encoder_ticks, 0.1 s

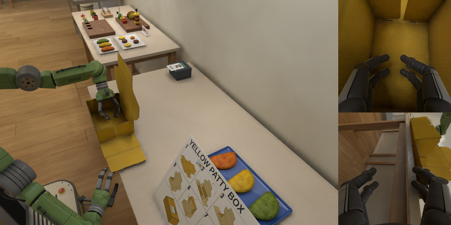R joints 51 7 17 34 119 -125 -80, 450 -277 741, 56 82 -13, 6 11 99, 79, tips 18 -48 147, 18 47 147, -18 48 147, -18 -48 147. L joints -3 -2 67 27 68 -108 40, 550 33 827, 2 -56 -83, -100 -4 0, 23, tips 18 20 146, 18 -19 147, -18 -19 146, -18 21 146. Torso joints 680. Base. Camera 428 -913 1618, 33 69 -65, 90 -44 0
2627,2132,2243,2440,3398,626,1137,79,18,-48,147,18,47,147,-18,48,147,-18,-48,147,2016,2025,2811,2357,2827,816,2503,23,18,20,146,18,-19,147,-18,-19,146,-18,21,146,680,0,0,2048

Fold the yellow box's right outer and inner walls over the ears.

2594,2111,2331,2464,3434,507,1268,80,18,-48,147,18,48,147,-18,48,147,-18,-48,147,2016,2028,2789,2357,2821,832,2482,23,18,19,146,18,-19,146,-18,-23,148,-18,18,148,679,0,0,2048
